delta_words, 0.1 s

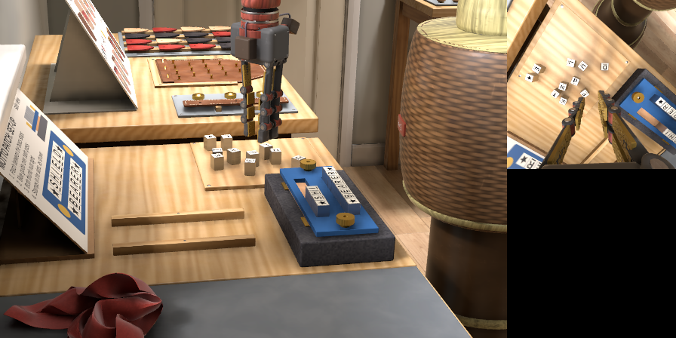R 16 461 1401, 1 100 -1, 77 -1 -63, 29. Camera 555, 1 36 93, 100 -1 0

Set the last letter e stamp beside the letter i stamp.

R left 21 away 48 tipaway 1 cw 12
